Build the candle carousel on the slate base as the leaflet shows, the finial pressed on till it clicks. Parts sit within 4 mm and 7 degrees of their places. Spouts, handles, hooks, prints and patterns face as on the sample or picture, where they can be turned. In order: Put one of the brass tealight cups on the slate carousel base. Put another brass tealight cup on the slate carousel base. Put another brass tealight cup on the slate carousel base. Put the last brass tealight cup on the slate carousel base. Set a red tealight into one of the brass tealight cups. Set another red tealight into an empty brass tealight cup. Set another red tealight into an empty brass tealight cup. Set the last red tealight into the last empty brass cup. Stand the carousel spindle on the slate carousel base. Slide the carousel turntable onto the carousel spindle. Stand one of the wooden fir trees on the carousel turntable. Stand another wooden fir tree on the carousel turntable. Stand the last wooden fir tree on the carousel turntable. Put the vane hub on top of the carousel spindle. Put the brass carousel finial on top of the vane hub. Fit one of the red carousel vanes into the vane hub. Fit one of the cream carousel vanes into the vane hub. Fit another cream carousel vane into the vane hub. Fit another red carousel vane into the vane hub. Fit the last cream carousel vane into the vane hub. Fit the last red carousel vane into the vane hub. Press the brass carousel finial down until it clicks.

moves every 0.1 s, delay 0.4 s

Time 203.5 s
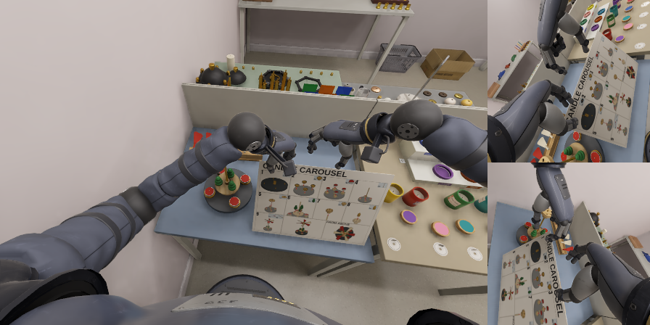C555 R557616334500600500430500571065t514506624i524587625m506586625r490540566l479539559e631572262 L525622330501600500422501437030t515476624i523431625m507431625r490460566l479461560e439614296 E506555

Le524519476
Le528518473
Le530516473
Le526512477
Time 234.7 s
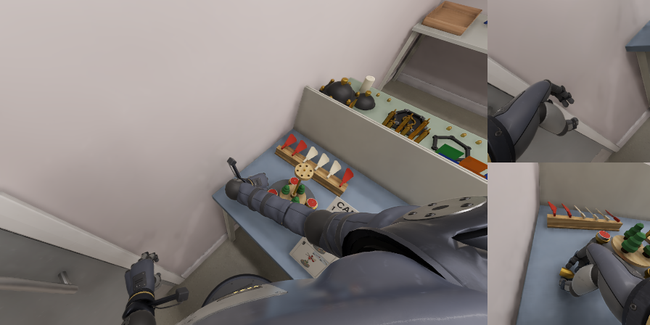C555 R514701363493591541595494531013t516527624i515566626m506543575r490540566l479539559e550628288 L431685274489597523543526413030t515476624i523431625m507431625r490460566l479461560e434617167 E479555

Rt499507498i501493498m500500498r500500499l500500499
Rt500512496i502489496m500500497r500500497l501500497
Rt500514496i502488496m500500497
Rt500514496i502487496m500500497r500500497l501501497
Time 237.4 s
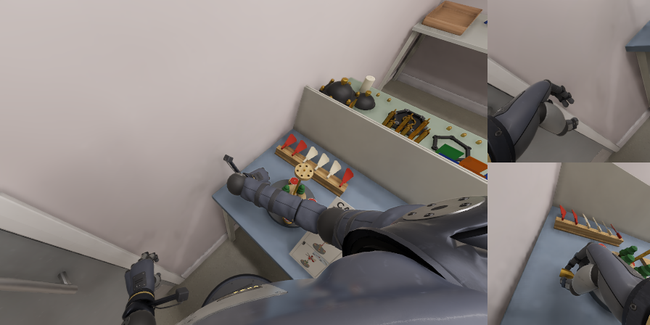C555 R513693359493597521583494555007t516531624i516561626m507545563r490543556l478541551e559627289 L430685274489597523543526413030t515476624i523431625m507431625r490460566l479461560e434616166 E479555

R497499494492484491500t501508498i501493498
R496498494492484491500t501506498i501494498m500500501r500499501l500500501
R497499493493485490500m500499502r500499502
R497500493493485490500m500499503l501500502e499496509
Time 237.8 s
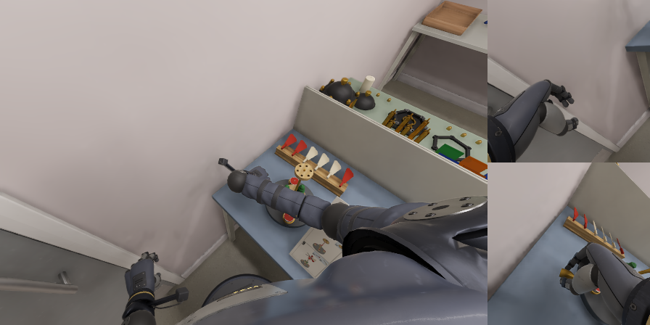C555 R512692356500600508570494571007t515530625i516560625m507545563r490543556l478541551e561626291 L431685274489597523543526413030t515476624i523431625m507431625r490460566l479461560e434617167 E479555

R497500493494485490500e499496509
R496499493495485489500
R496500492495485489500
R496500492496485489500
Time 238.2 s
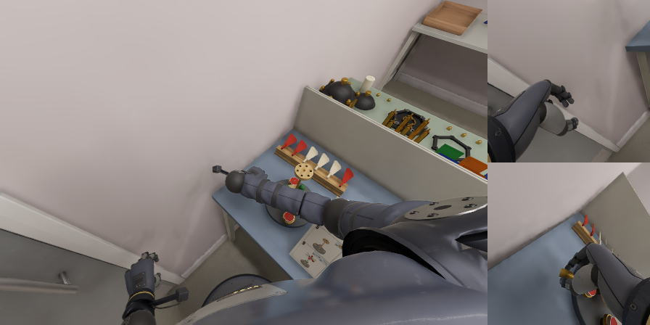C555 R511691353513599498551495586008t516530624i516560625m507545564r490542557l478541552e561625294 L430685274489597523543526413030t515476624i523431625m507431625r490460566l479461560e434617167 E479555

R496501492497485489500
R496501492497485488500
R497501492498485488500
R496501491499485488500
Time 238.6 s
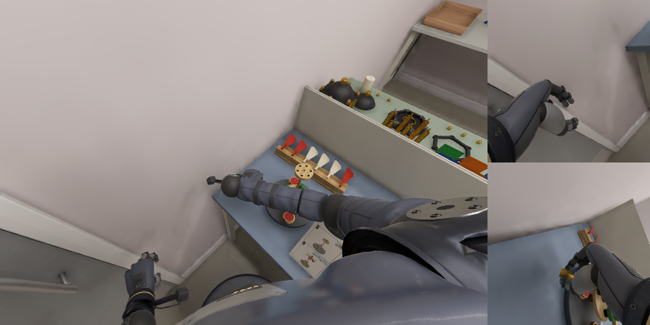C555 R510691349530595495530496595007t516530624i516560625m507544566r490542558l479541553e560623297 L430685274489597523543526413030t515476624i523431625m507431625r490460566l479461560e434616166 E479555

R496501491499485488500
R497501491500485488500
R497501491501485488500
R497502490501485488500e497499503
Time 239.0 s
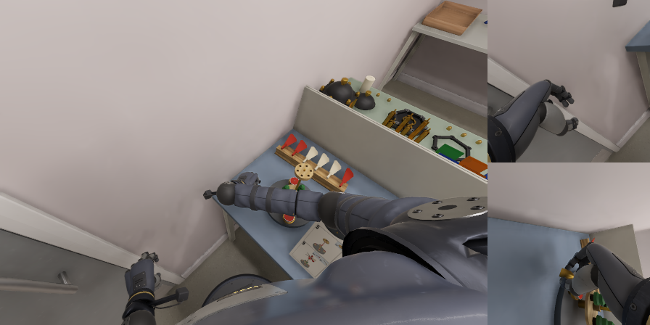C555 R510691346547588499507497600007t516530624i516560625m507544566r490542558l479541553e558623298 L431685274489597523543526413030t515476624i523431625m507431625r490460566l479461560e434616167 E479555

R497502490502485488500
R498502491503485489500
R497502490503485489500
R498503490504485489500
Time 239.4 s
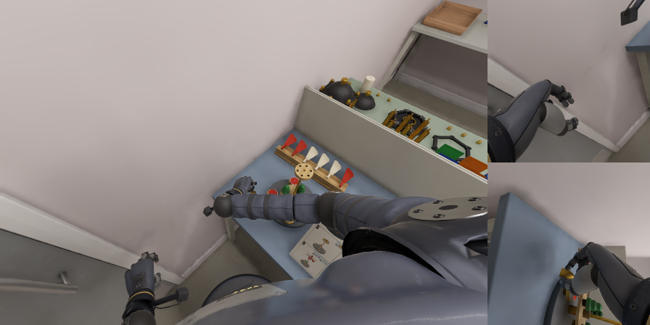C555 R509692343561579512484498599007t516530624i516560625m507544566r490542558l479541553e557623298 L431685274489597523543526413030t515476624i523431625m507431625r490460566l479461560e434616167 E479555

R498503490505485489500
R498503490505485489500
R498503490506485489500
R499504491507486490500
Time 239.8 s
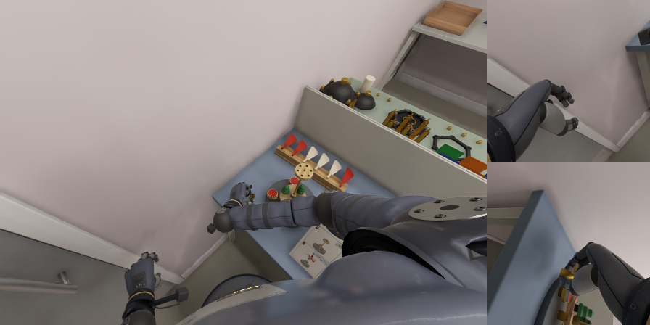C555 R508692339569567529462499593007t516530624i516560625m507544566r490542558l479541553e556623298 L431684274489597523543526413030t515476624i523431625m507431625r490460566l479461560e434616166 E479555

R499505492506487492500
R499506493504490494500
R500507495503494496500
R499505497
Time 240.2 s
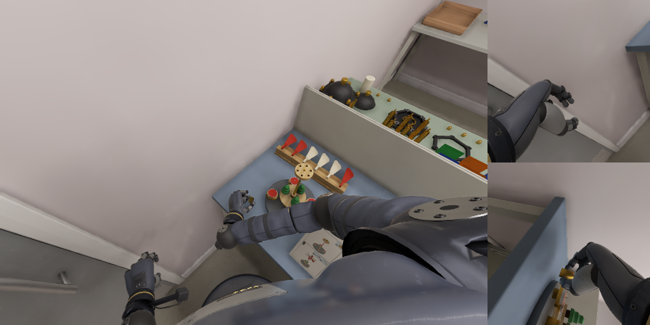C555 R507693336569550552440500580007t516530624i516560625m507544566r490542558l479541553e555624296 L431684274489597523543526413030t515476624i523431625m507431625r490460566l479461560e434616166 E479555

R500502499500499500500
hold
hold
hold
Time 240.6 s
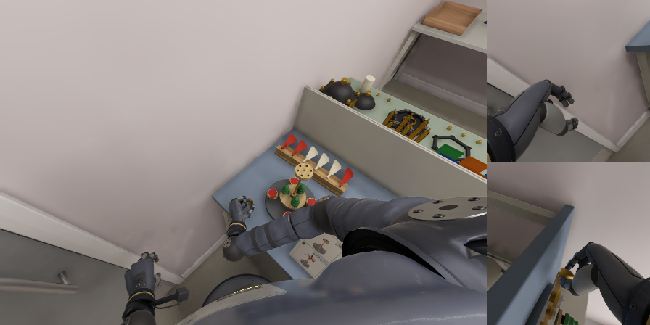C555 R506695333566541563431500572007t516530624i516560625m507544566r490542558l479541553e554625295 L430684274489597523543526413030t515476624i523431625m507431625r490460566l479461560e434616167 E479555

hold
hold
hold
hold
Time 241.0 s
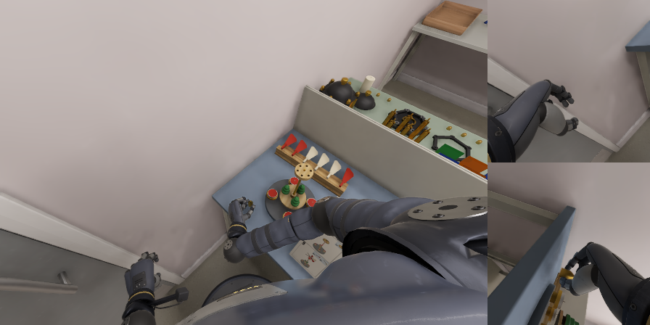C555 R506695333565541564430500572007t516530624i516560625m507544566r490542558l479541553e555625295 L431684274489597523543526413030t515476624i523431625m507431625r490460566l479461560e434616167 E479555

hold
R500506500500500501500
R500513500499500503500e494501498
R500514500
R500510500t501507498
R500506499t501507499
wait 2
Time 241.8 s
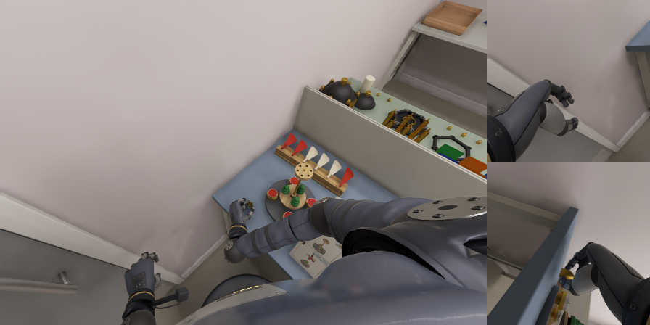C555 R507700334564543563430499572007t516530624i516560625m507544566r490542558l479541553e553625294 L431685274489597523543526413030t515476624i523431625m507431625r490460566l479461560e434616167 E479555

Rr500500501
Rt501505499i501495499
Rt500502500i500498500r500500499
Rt500499500i500501500r500500499
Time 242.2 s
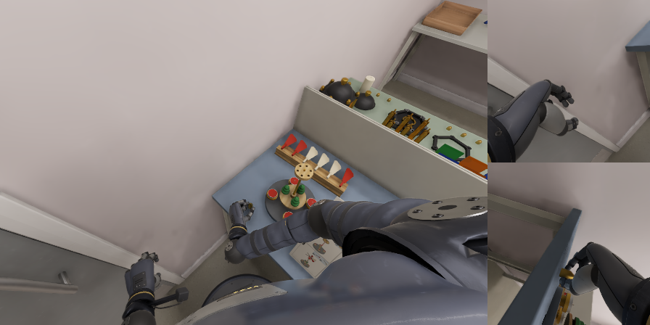C555 R506701333564543563430499572007t516530625i516561625m507544566r490542558l479541553e552626293 L430685274489597523543526413030t515476624i523431625m507431625r490460566l479461560e434617167 E479555

Rt500498500i500502500
Rt501497500i500503500
Rt501496500i500504500
Rt500491500i500511500m500500502r500498503l500499502
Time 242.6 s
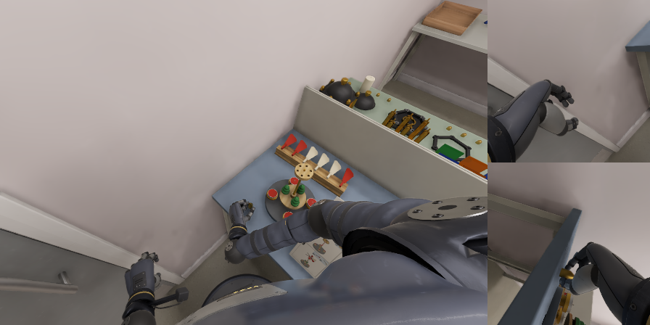C555 R506701333564543563430499572008t516529625i515561626m507544566r490542558l479541553e552626293 L431685274489597523543526413030t515476624i523431625m507431625r490460566l479461560e434617167 E479555

Rt499493500r500499505l500500503
Rm500500506l500499505
Ri499502500m500500506r500501503l500499504
Rm500500505r500500502
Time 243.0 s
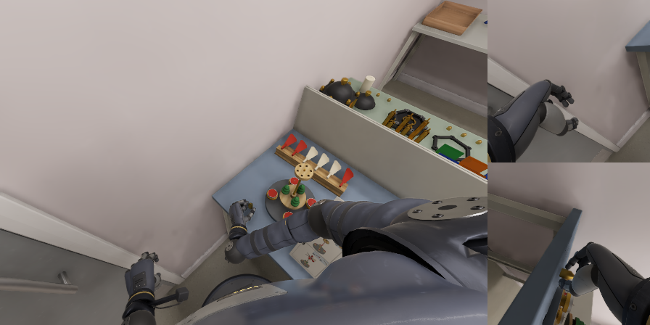C555 R507701333564543563430499572017t516524625i516568626m507544566r490542559l479541554e552626293 L431685274489597523543526413030t515476624i523431625m507431625r490460566l479461560e434617167 E479555

Rr500500502
hold
Rr500499501l501499501
R499499499
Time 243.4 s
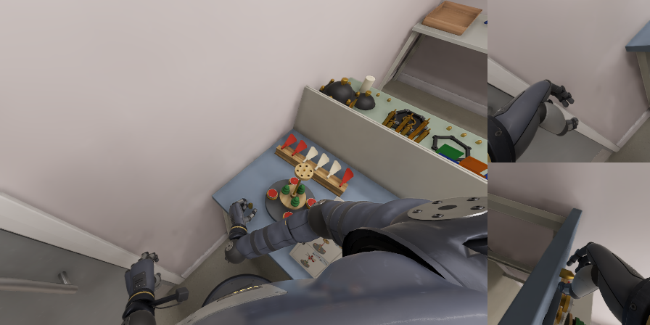C555 R507701333564543563430499572025t516520625i515574626m507544572r490541563l478540558e552626293 L431685274489597523543526413030t515476624i523431625m507431625r490460566l479461560e434616167 E479555

R495497495r500499501
R489493490
R484489484
R481487482
R484489485499501502500
R489492491497503504500
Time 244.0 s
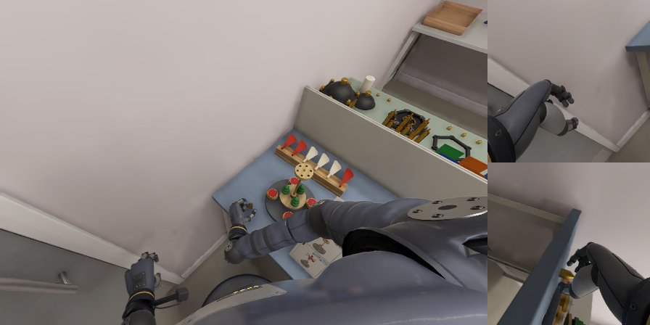C555 R505700332564543563430499572025t516519625i515574626m507544574r490540566l479539560e551626293 L430685274489597523543526413030t515476624i523431625m507431625r490460566l479461560e434616166 E479555

R490493495493506507500
R489493498491508509500
R488493501490510511500
R488492502490510512500e500497506
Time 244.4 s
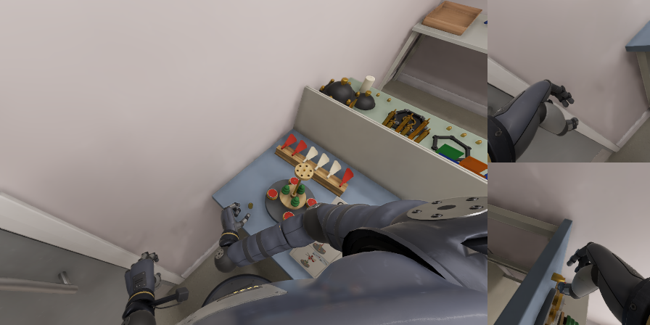C555 R499696326564545563431499572025t516519625i515574626m507544574r490540566l479539560e549627291 L431685274489597523543526413030t515476624i523431625m507431625r490460566l479461560e434617167 E479555

R488492502491510513500e501497506
R488492503492510514500
R488493503492510514500
R488493503492510514500
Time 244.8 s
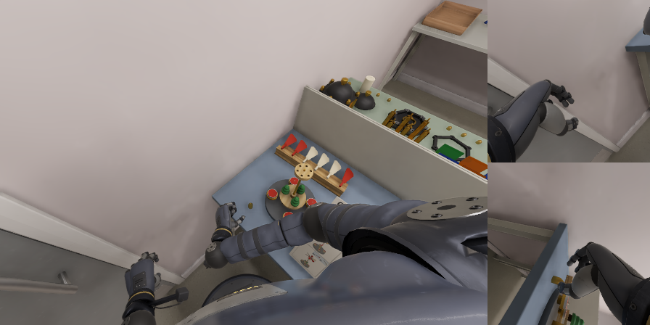C555 R494694324564559549439499579025t516519625i515574626m507544574r490540566l479539560e549626292 L430685274489597523543526413030t515476624i523431625m507431625r490460566l479461560e434617167 E479555

R488493503493510514500
R489493503494510514500
R489493504494510515500
R489493504494510515500
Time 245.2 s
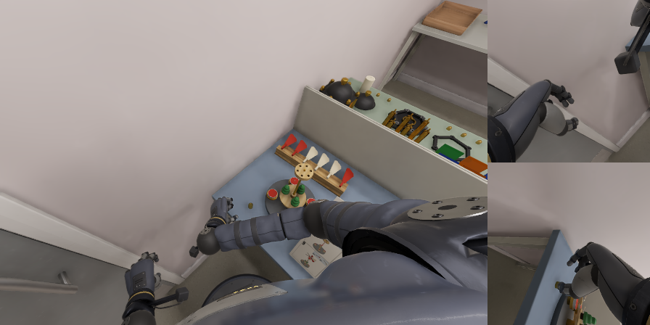C555 R488691325556577531452499588025t516519625i515574626m507544574r490540566l479539560e549625293 L431685274489597523543526413030t515476624i523431625m507431625r490460566l479461560e434617167 E479555

R489494503495509515500
R489495502496509515500e504500499
R489495503496510516500e504501499
R488495503497510516500e504502496
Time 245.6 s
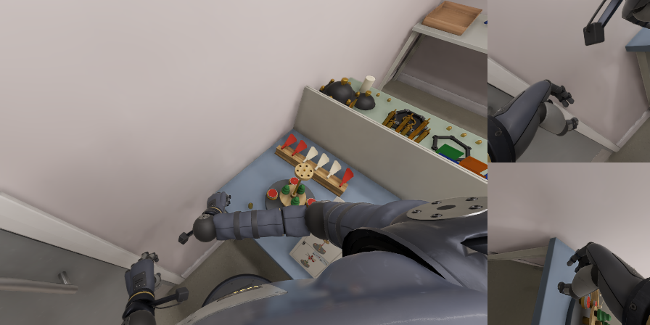C555 R483688326541590516466499594025t516519625i515574626m507544574r490540566l479539560e551626293 L431685274489597523543526413030t515476624i523431625m507431625r490460566l479461560e434617167 E479555

R489497502498509515500e503503494
R490499502498508513500
R492503502498506510500
R494505501499504506500
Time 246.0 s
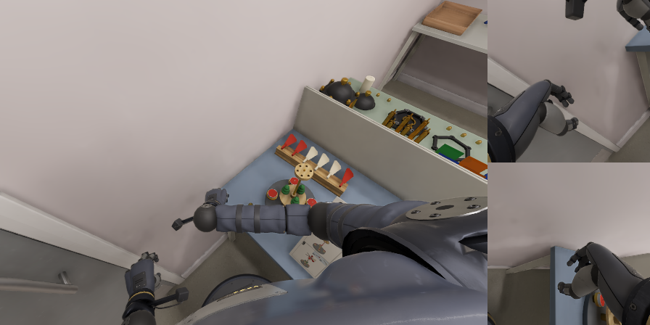C555 R477686326521598505480500598025t516519625i515574626m507544574r490540566l479539560e552626292 L431685274489597523543526413030t515476624i523431625m507431625r490460566l479461560e434617167 E479555

R496504500500502503500
hold
hold
hold
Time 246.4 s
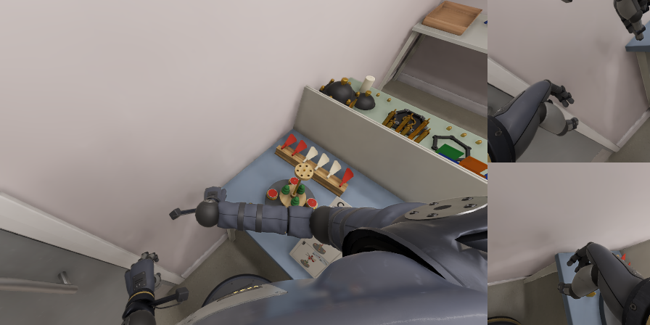C555 R472686327501600500492500600025t516519625i515574626m507544574r490540566l479539560e553627289 L430685274489597523543526413030t515476624i523431625m507431625r490460566l479461560e434616167 E479555

B500500496
B500500483
B500500466
R502500500 B500500449
L501500501 B500500439
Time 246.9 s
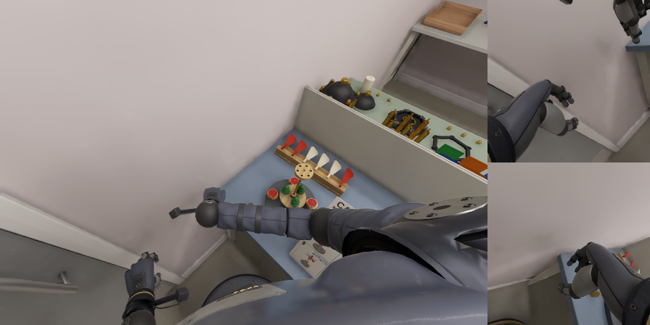C555 R471687327500600500493500600025t516519625i515574626m507544574r490540566l479539560e553627289 L430685274489597523543526413030t515476624i523431625m507431625r490460566l479461560e434616167 E479555

B500500433
B500500434
R500500500 B500500440
B500500451
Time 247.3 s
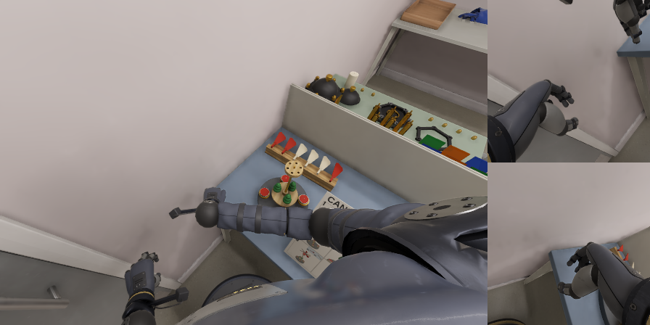C555 R472687327500600500493500600025t516519625i515574626m507544574r490540566l479539560e555627288 L431685274489597523543526413030t515476624i523431625m507431625r490460566l479461560e433617168 E479555

B500500466
R499500500 B500500484
R498500499
L499500499
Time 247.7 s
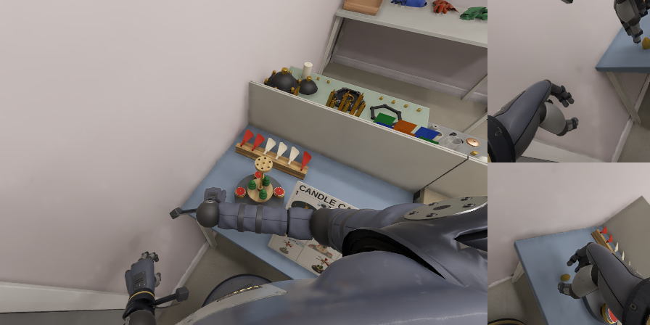C555 R472687327500600500493500600025t516519625i515574626m507544574r490540566l479539560e554627288 L431685274489597523543526413030t515476624i523431625m507431625r490460566l479461560e433617168 E479555

hold
hold
hold
hold
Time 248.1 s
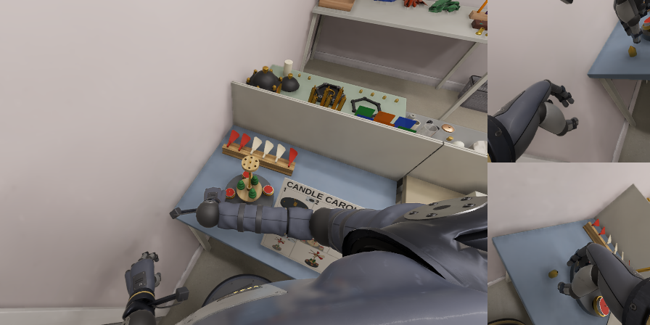C555 R471687327500600500493500600025t516519625i515574626m507544574r490540566l479539560e553627289 L430685274489597523543526413030t515476624i523431625m507431625r490460566l479461560e434617167 E479555

Rt499498500i501503500m499500503
Rt499489501i502513501m499500516
Rt499478500i505523500m498517538
Rt500474498i506522499m499551545
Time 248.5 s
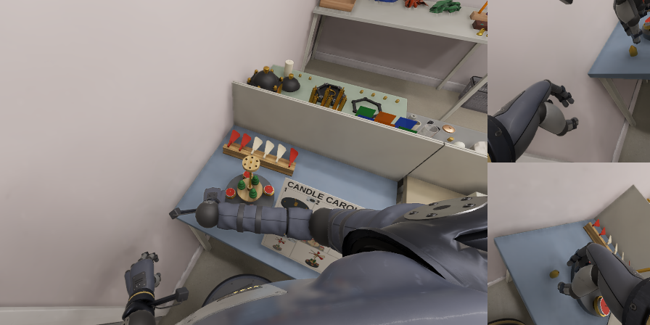C555 R471687327500600500493500600025t516519625i515574626m507544574r490540566l479539560e553627289 L430685274489597523543526413030t515476624i523431625m507431625r490460566l479461560e434616167 E479555

Rt500480497i506517497m501555531
Ri504509498m502542510
Rm501519500
hold
